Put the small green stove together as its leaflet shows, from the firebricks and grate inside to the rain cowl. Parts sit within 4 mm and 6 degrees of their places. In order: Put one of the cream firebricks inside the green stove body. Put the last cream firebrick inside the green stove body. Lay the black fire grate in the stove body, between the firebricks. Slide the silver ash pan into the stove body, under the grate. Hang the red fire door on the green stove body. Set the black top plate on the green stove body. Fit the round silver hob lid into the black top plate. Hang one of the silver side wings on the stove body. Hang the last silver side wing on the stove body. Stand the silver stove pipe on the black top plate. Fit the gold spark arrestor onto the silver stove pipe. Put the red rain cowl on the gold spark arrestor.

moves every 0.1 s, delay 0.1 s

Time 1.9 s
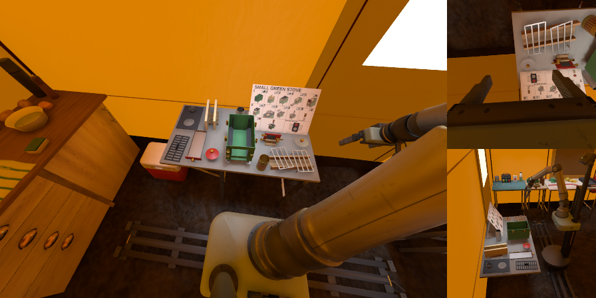C556 R639628336500593537400497509110e577527268

hold
R500493500
R500482500
R500472500
R500466500
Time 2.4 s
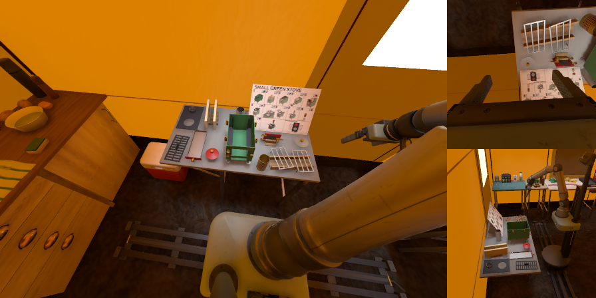C556 R639623336501593537400497509110e575526268

R500468500
R500475500
R500485500
R500494500
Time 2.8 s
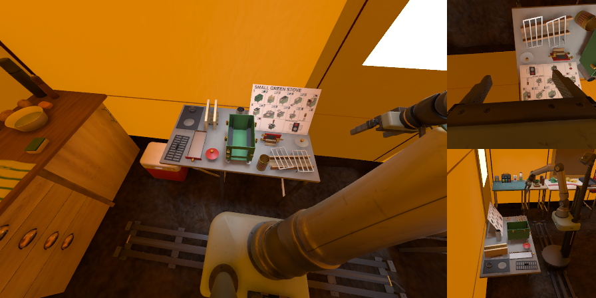C556 R640610336501593537400497509110e570524265

R500499500
hold
hold
B500503500
B500510500
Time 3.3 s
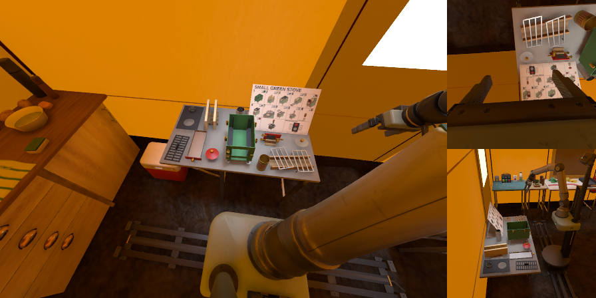C556 R639610336501593537400497509110e570524265

B500519500
B500528500
B500537500
B500545501
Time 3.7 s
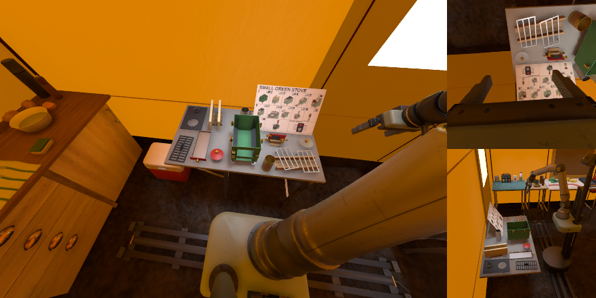C556 R639610336500593537400497509110e572524265

B500552501
B500558500
B500562500
B500565500
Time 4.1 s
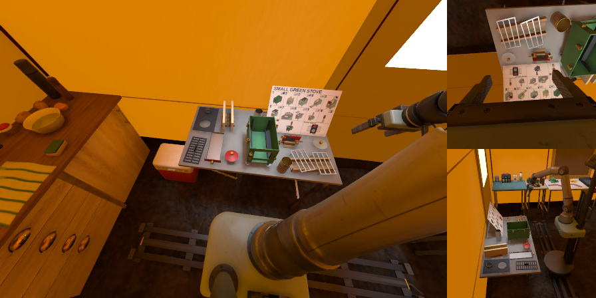C556 R639610336500593537400497509110e573524265

B500566501
B500566501
B500565500
B500563500
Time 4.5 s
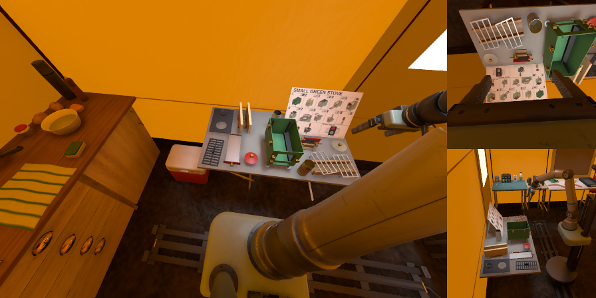C556 R639610336501593537400497509110e574524264

B500560500
B500555500
B500549501
B500542501
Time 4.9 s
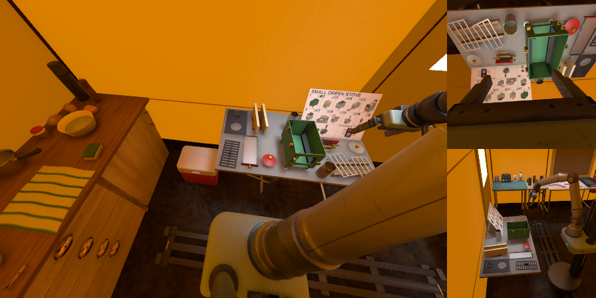C556 R640610336501593537400497509110e570524265

B500533500
B500525500
B500516500
hold
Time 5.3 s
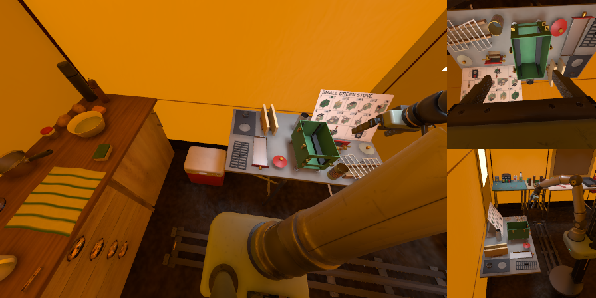C556 R640610336501593537400497509110e571524265

hold
hold
hold
hold
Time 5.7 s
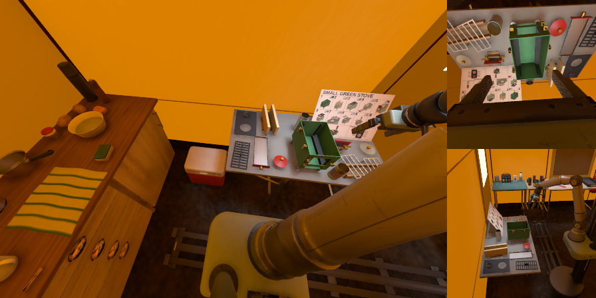C556 R639610336501593537400497509110e570524265

hold
R500501500
R500505500e500505500
R500512500e500512500
R500518500e500518500
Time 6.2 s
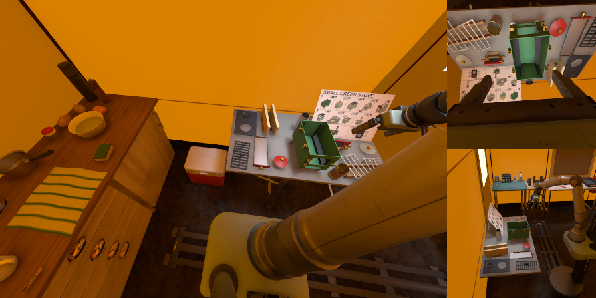C556 R640610336501593537400497509110e570525265

R500522500e500520500
R500524500e501521501
R500524500e501521501
R500521500e500520500
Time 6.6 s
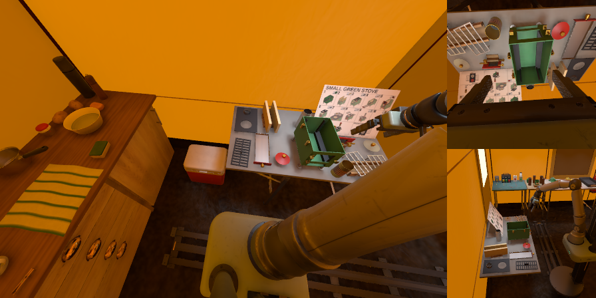C556 R640611336501593537400497509110e570524265

R500519500e500520500
R500519500e500520500
R500520500e500520500
R500520500e500520500
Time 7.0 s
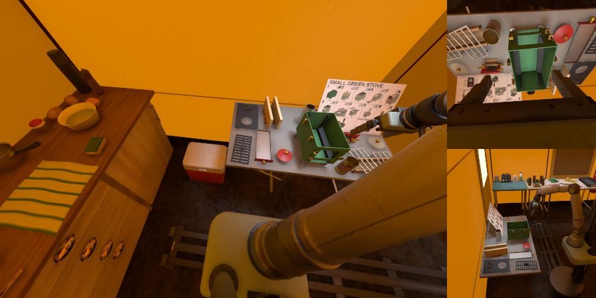C556 R640611336500593537400497509110e570524265

R500519500e500520500
R500518500e500520499
R500520500e500520500
R500520500e500520500
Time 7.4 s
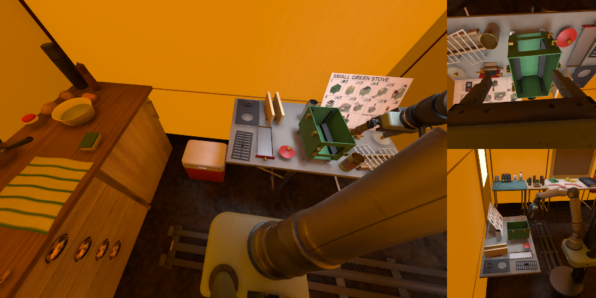C556 R640611336501593537400497509110e570524265

R500519500e500520500
R500517500e499520500
R499514500e498519499
R500508500e499512499
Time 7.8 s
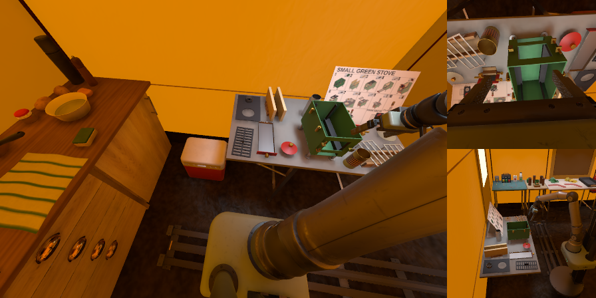C556 R640611336500593537400497509110e570524265

hold
hold
hold
hold
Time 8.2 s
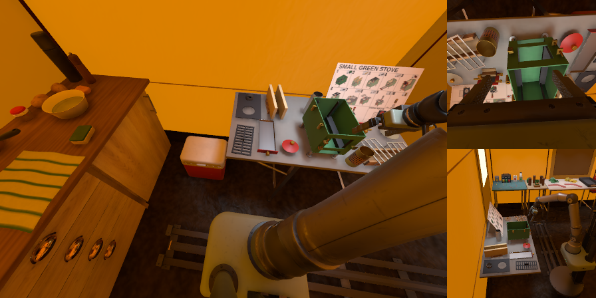C556 R640609336501593537400497509110e570524265

hold
R494496508501492497500
R488490517501483493500
R483486525501477490500
R480486529502474489494
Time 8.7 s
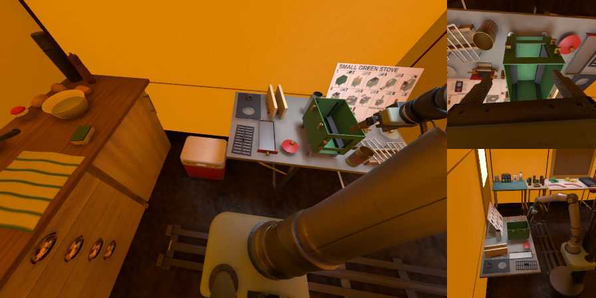C556 R638608339500593538400500500110e569524265

R478487531502472488500
R478488532502471487484
R477490532502471487500
R476492532502472487489
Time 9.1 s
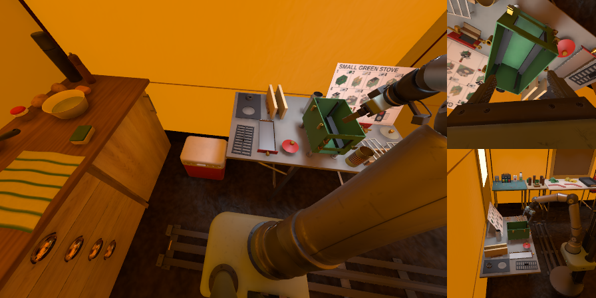C556 R629602352501592540410518460093e567523267

R476494533502472487500
R477496533502472487489
R476499533502472487500
R476500533502472486489
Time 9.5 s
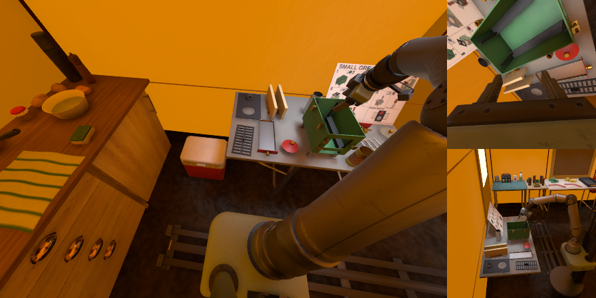C556 R617599368501590543446537424070e567524270

R476502533502472486500
R477504532502473486489
R478506532502473485500
R477508533502473485496e509508516
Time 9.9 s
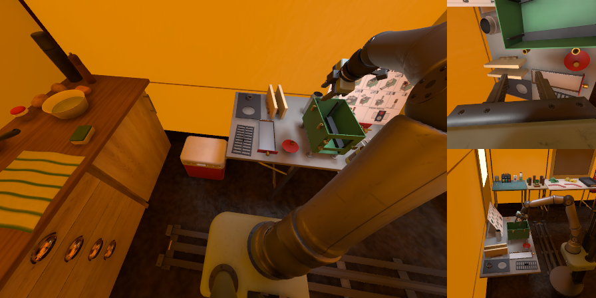C556 R607599383501589546492546412048e568526276

R478511533502473485500
R480513532502473485500
R480517531502473485500
R482519530502473485500
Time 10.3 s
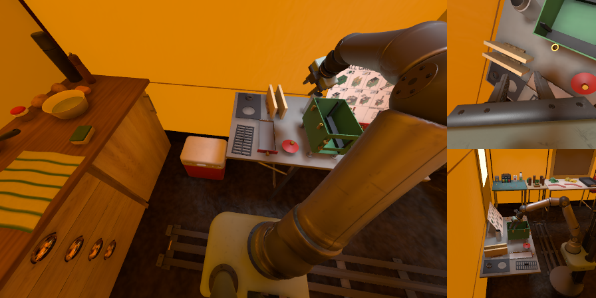C556 R597604398502587549540544420044e572531285

R485523529502473484500
R488526528502473484500
R493529525502474484500
R497531523502474483500
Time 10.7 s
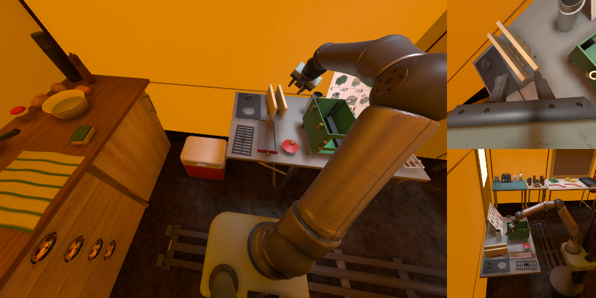C556 R590614411502586552579531446044e576538295

R502533519502474483500
R508533515502476484500
R510527510502481487500
R506519508501486491500
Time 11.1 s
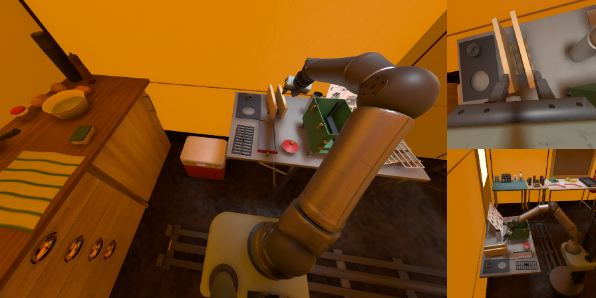C556 R591629420502584555598509483044e582547304

R504510504501492495500
hold
R500499499500500500500
hold
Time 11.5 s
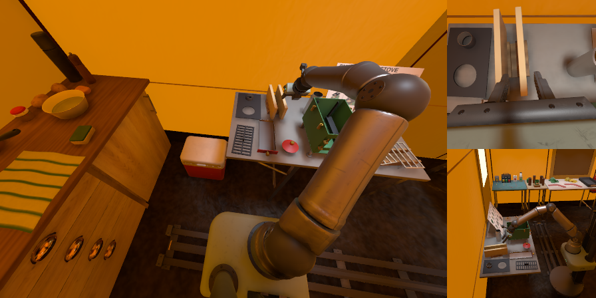C556 R593634422502583556600500497044e585550306

R500500502
R501504513
R502508525
R502514534
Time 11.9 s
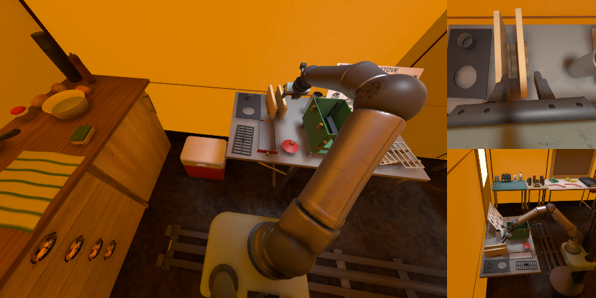C556 R593634424502583556600500496044e585552308

R502517536500501500500
R501518529
R500514519
R501510512
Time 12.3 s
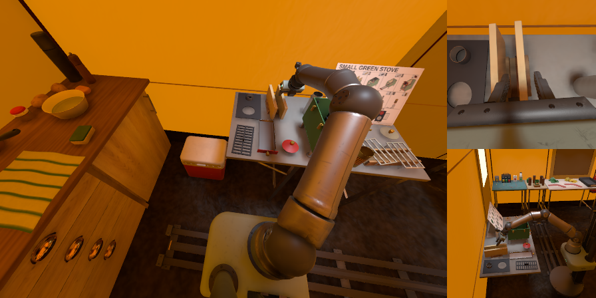C556 R594641437502583555600500496044e584566320

R501508507
R500505503
hold
hold
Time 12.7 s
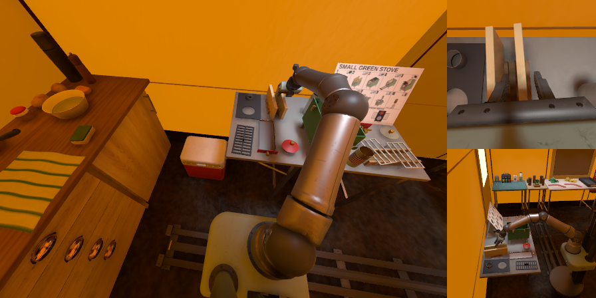C556 R594645442502583555600500496044e583571323

R500499499500500500460
R500500500500500500460
R500500500500500500460
R500501500500500500484
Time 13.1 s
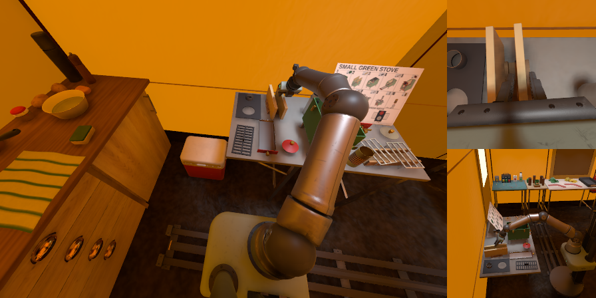C556 R594645442502583556600500496016e583570323

hold
hold
R500486500
R501470498e502490493
R503458489
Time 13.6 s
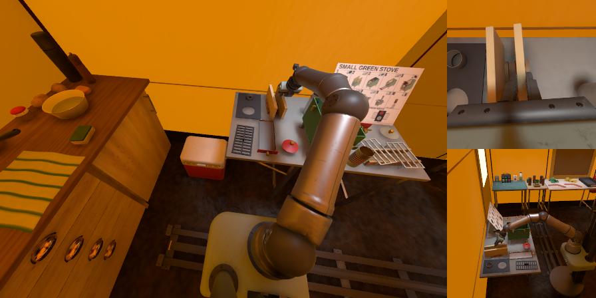C556 R594643442502583555600500496016e583570323

R506457478
R507456471500501500500
R508458467
R509459466500501500500
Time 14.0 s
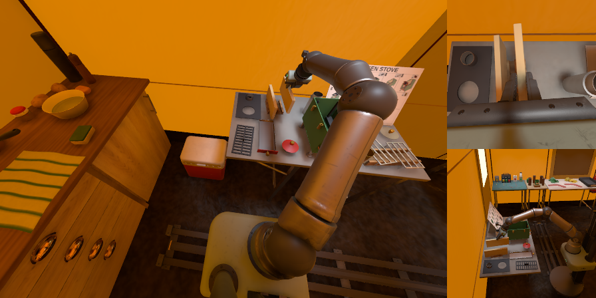C556 R596625433503583556600500495016e585557313

R511458466
R513459467
R515460467500501500500
R519461467
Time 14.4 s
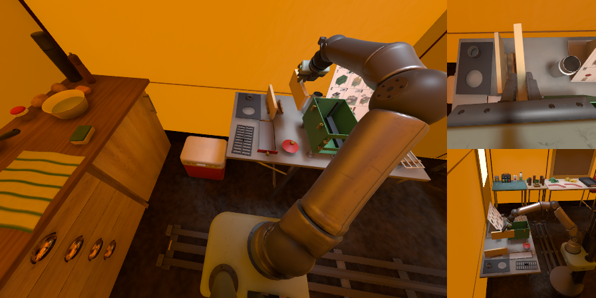C556 R601606418503583556600500494016e585543297

R523464467
R530471467500501500500
R535478466
R539487466e511495474
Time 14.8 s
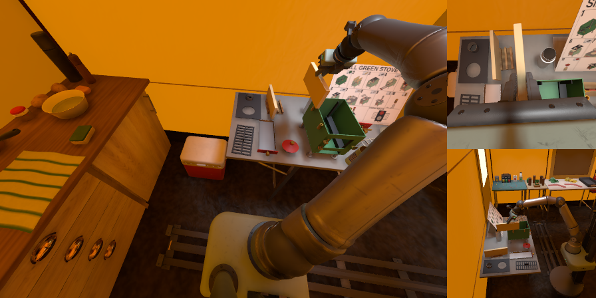C556 R611591403504583555600500492016e585536284

R542495466500501500500e514499476
R543502467
R542506468
R541510468500501500500
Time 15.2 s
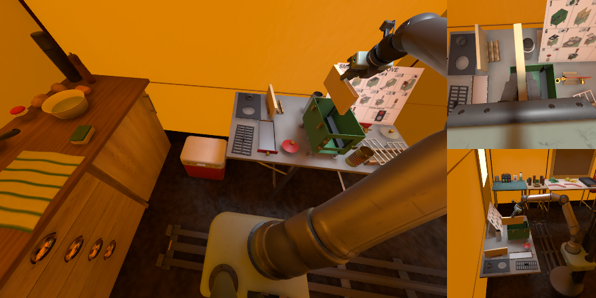C556 R629588388505583555600500491016e590534273

R539513469
R531514476
R522513483500501500500
R510507491
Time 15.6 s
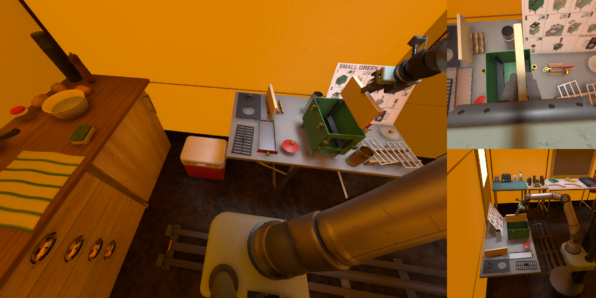C556 R646594375505583555600500491016e595536266

hold
hold
hold
R499507500
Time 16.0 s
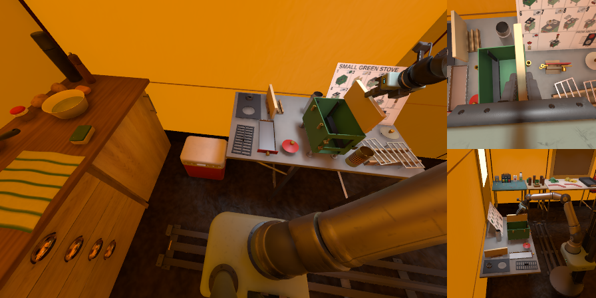C556 R648596373506583555599500490016e596536265

R499514500
R500516500
R501513499
R501507499
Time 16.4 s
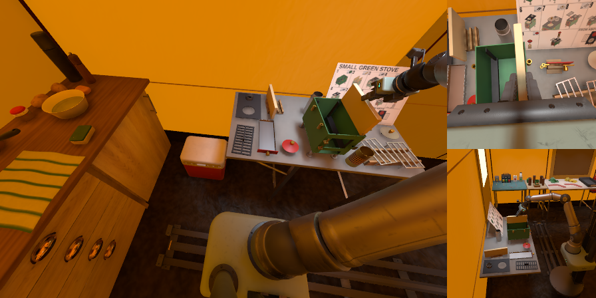C556 R648600373506583555599500490016e597537265

hold
hold
hold
R500509500500499500500
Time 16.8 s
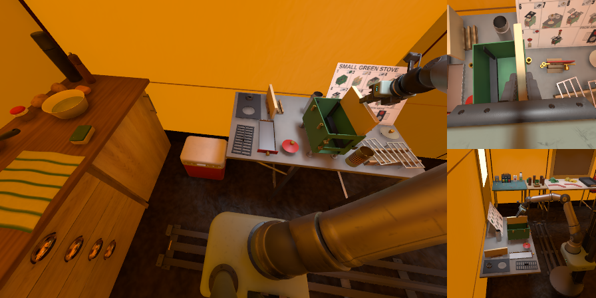C556 R648603372506583555599500490016e598537265

R500519501
R500525501
R500525500
R500522499
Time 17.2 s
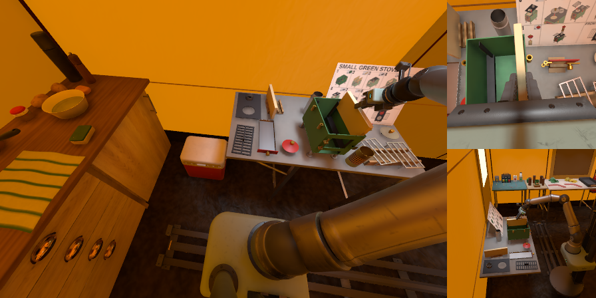C556 R649610373505583555600500491016e600539265

R500517499
R500512499
R500509500
hold
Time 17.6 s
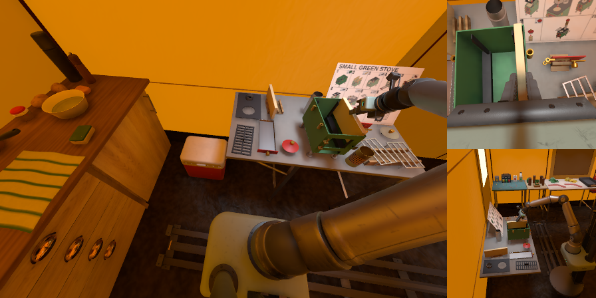C556 R649618373505583555600500491016e602541266

R500501500500500500514
hold
hold
hold
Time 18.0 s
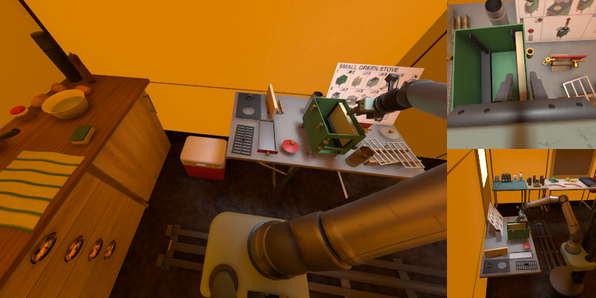C556 R649619373505583555600500491030e603541266

hold
hold
R494489503
R485479508
R472478517e485490507
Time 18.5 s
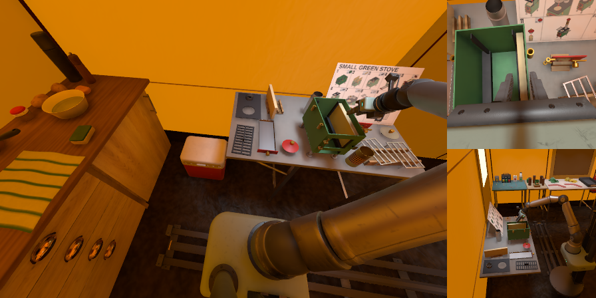C556 R648618373505583555600500491030e601540266

R462483524499499500505e483491512
R456488527
R455491529499499500504
R455495529498499500500
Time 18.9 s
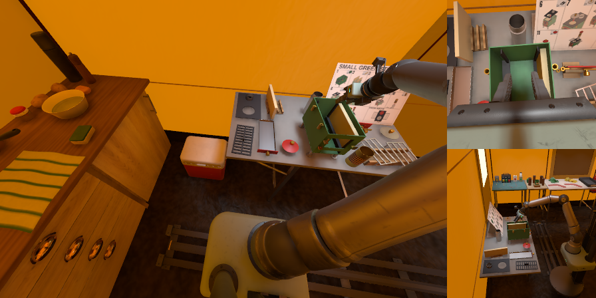C556 R632610383505584555600500491035e594536271

R455499530498499500504
R456505531499499500500
R457512531499499500500
R459518530499499500500
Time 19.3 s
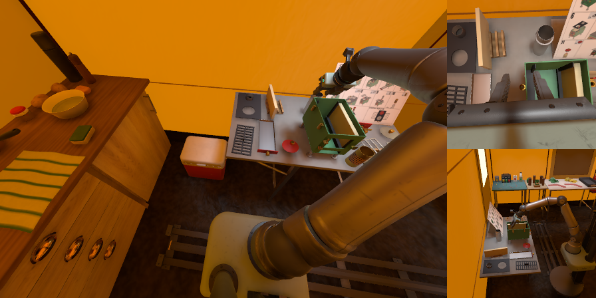C556 R615609395504585553600500493042e586536282

R461522530
R463526529499499500500
R464529528499499500503
R466531528499499500500
